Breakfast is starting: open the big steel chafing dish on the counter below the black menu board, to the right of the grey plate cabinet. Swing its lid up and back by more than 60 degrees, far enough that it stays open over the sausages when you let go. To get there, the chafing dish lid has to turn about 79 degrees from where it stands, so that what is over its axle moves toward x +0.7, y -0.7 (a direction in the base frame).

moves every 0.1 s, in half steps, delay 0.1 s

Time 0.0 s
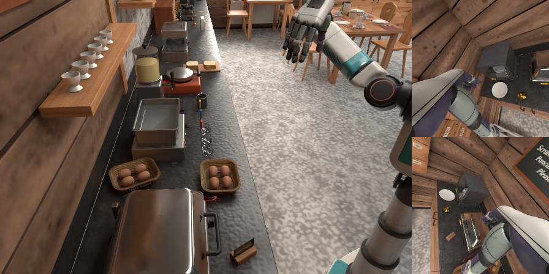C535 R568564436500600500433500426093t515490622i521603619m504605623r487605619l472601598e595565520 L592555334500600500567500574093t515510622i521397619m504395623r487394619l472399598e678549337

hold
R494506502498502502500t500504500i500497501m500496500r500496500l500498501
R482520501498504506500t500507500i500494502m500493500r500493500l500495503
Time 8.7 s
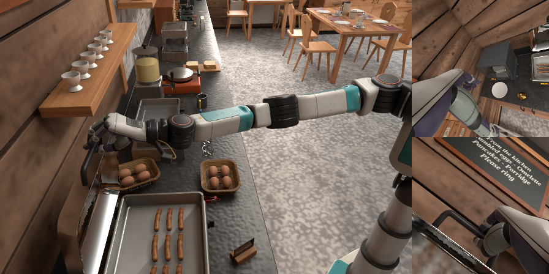C535 R431606392415550484451413490001t516539621i521557622m504552622r487552619l473555607e556609439 L591555334500600500567500574093t515510622i521397619m504395623r487394619l472399598e678549337

Rt500501499m500501500l500502500
Rt500502499i500502500m500502500r500502500
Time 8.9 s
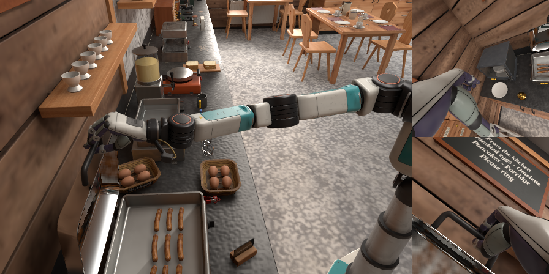C535 R431605392415550484451413490004t516536622i521558622m504552622r488552619l473556607e556609439 L591555334500600500567500574093t515510622i521397619m504395623r487394619l472399598e678549337

Rt500500499i500503501m500503500r500503500l500503500
Rt500496499i500507500m500509500r500508500l500506500
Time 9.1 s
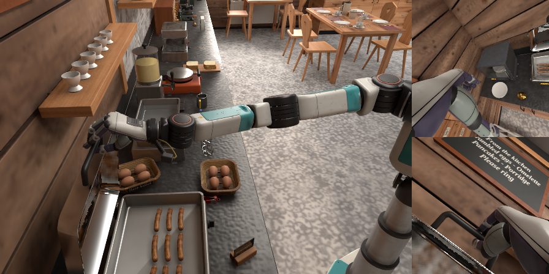C535 R431605392415550484451413490006t516536622i521559622m504553622r488554619l473557607e556609439 L591555334500600500567500574093t515510622i521397619m504395623r487394619l472399598e678549337

Rt500491500i500510501m500513501r500509500l499510500
Rt499489500m500512501r500509500l500508500
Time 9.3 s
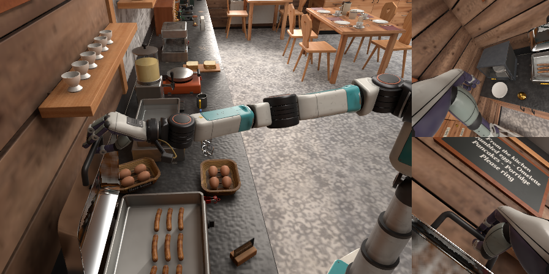C535 R431605392415550484451413490013t516533621i521563623m504559622r488558619l474561608e556609439 L591555334500600500567500574093t515510622i521397619m504395623r487394619l472399598e678549337

Rt499494501i500504500r499509501l499508500
hold
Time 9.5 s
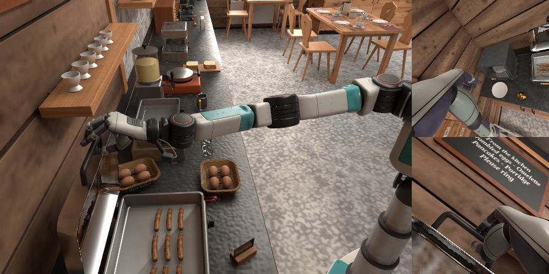C535 R431605392415550484451413490027t515526621i521568623m504567623r488564619l473567608e556609439 L592555334500600500567500574093t515510622i521397619m504395623r487394619l472399598e678549337

Rt500501500
Rt500501500r500501500
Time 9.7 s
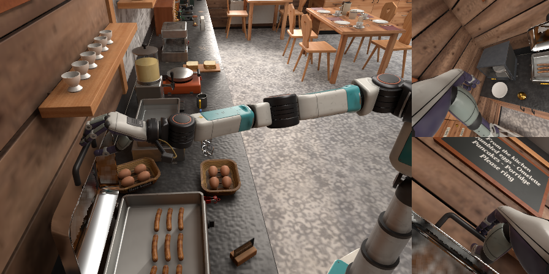C535 R431605392415550484451413490029t515526622i521570623m504569623r487569620l472570608e556609439 L591555334500600500567500574093t515510622i521397619m504395623r487394619l472399598e678549337

Rr500501500l500501500
R508494503t500498500i500502499m499503499r500503500l500503500
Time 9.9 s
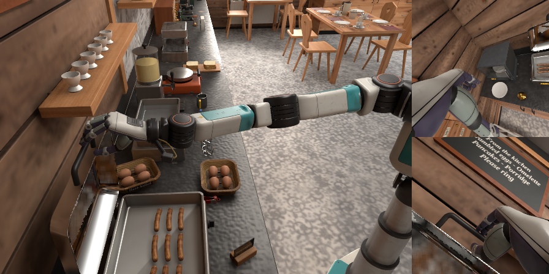C535 R431605392415550484451413490028t515526622i521569623m504569623r487569620l472571608e556609439 L592555334500600500567500574093t515510622i521397619m504395623r487394619l472399598e678549337

R520488506t500499500i500500499m499501500r500501500l500501500
R537480511t500496500i500504500m500504500r500504500l500503500
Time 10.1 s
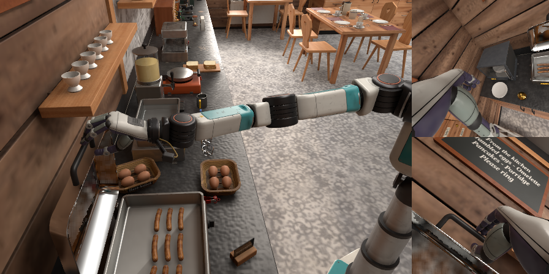C535 R433604392415550484451413490031t515525622i521570622m504571623r487571620l472573608e555611445 L591555334500600500567500574093t515510622i521397619m504395623r487394619l472399598e678549337

R555474512t500498500i500502500m500501500r500502500
R573474514500500498500t500495500i500505501m500504500r500505500l500505499
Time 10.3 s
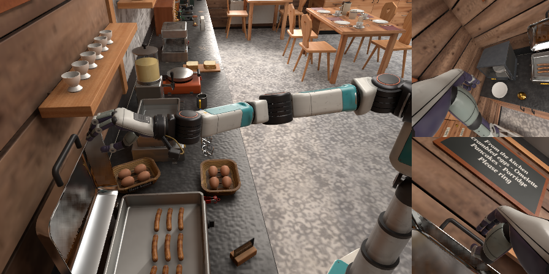C535 R439601394415550484451413491034t515523622i521572623m504572623r487573620l472574608e554613455 L591555334500600500567500574093t515510622i521397619m504395623r487394619l472399598e678549337

R585478515500500496500t500499500i500501500m500501500r500501500l500501500
R593484517500500494500t500496500i500503500m500504500r500504500l500503499
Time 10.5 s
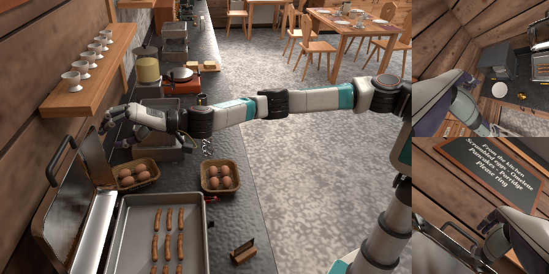C535 R448599395416551484450414491038t515521622i521574623m504574623r487575620l473577607e555615465 L591555334500600500567500574093t515510622i521397619m504395623r487394619l472399598e678549337

R595488518501500492500t500499500i500499500m500501500r500500499l500499500
R583492517501500492500t500496500i500503500m500503500r500503500l500503500e511488565
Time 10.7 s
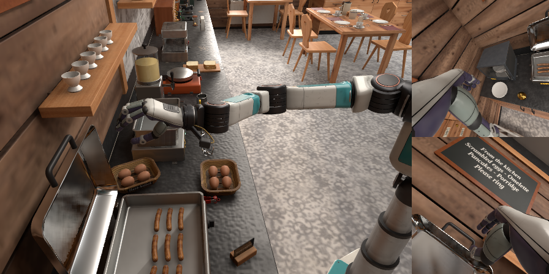C535 R458598397417553484448415490040t515520622i521575623m504575623r487576620l473577607e556615474 L591555334500600500567500574093t515510622i521397619m504395623r487394619l472399598e678549337

R565496513500500494500t500494500i500506500m500506500r500506500l500506499
R540498507t500494500i500507500
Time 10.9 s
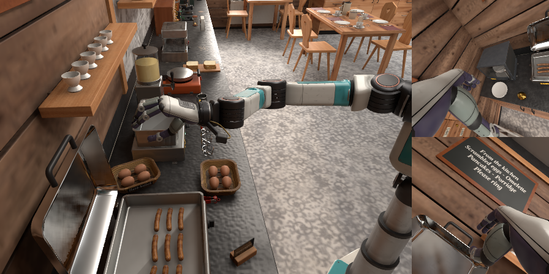C535 R466598398418555484446417490045t515518622i521577623m504578623r487578620l473580607e557613479 L592555334500600500567500574093t515510622i521397619m504395623r487394619l472399598e678549337

Rl500504499
hold
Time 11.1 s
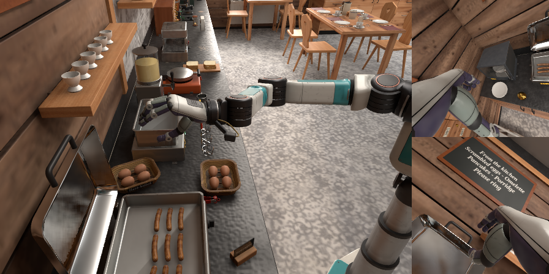C535 R468598399418555484445417490052t515514622i521581623m504581623r487581620l473583606e557613480 L592555334500600500567500574093t515510622i521397619m504395623r487394619l472399598e678549337

hold
hold
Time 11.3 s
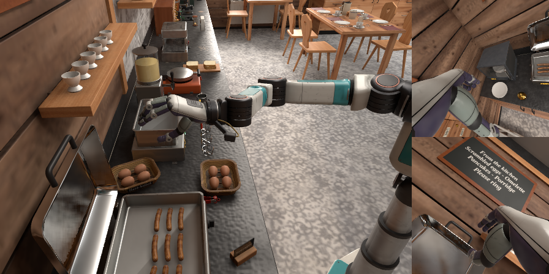C535 R468598399418556484445417490053t515514622i521582623m504581623r487582620l473584606e557613480 L591555334500600500567500574093t515510622i521397619m504395623r487394619l472399598e678549337

hold
R502496500
hold
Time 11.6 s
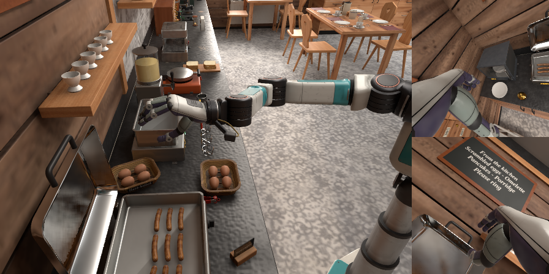C535 R468598399418556484445417490053t515514622i521582623m504581623r487582620l473584606e557613480 L592555334500600500567500574093t515510622i521397619m504395623r487394619l472399598e678549337

hold
hold
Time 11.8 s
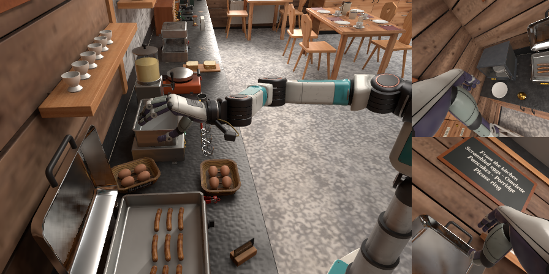C535 R468598399418556484445417490053t515514622i521582623m504581623r487582620l473584606e557613480 L591555334500600500567500574093t515510622i521397619m504395623r487394619l472399598e678549337

hold
hold
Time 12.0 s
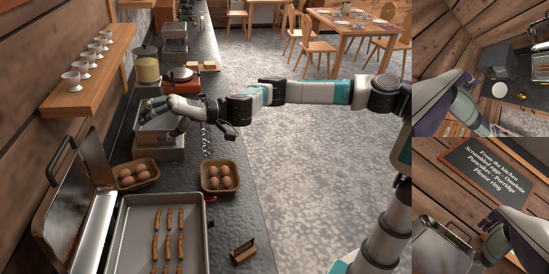C535 R468597399418556484445417490053t515514622i521582623m504581623r487582620l473584606e557613480 L592555334500600500567500574093t515510622i521397619m504395623r487394619l472399598e678549337

hold
hold
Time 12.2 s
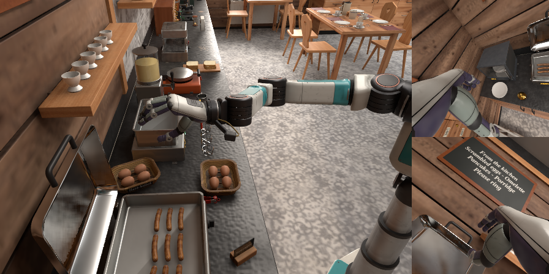C535 R468598399418556484445417490053t515514622i521582623m504581623r487582620l473584606e557613480 L591555334500600500567500574093t515510622i521397619m504395623r487394619l472399598e678549337

hold
hold
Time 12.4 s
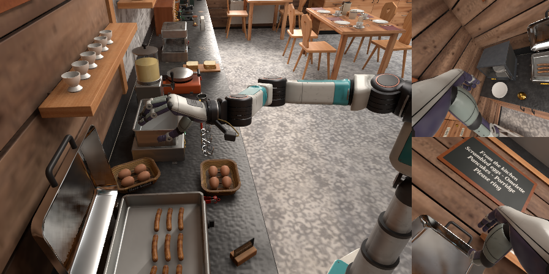C535 R468597399418556484445417490053t515514622i521582623m504581623r487582620l473584606e557613480 L592555334500600500567500574093t515510622i521397619m504395623r487394619l472399598e678549337

done
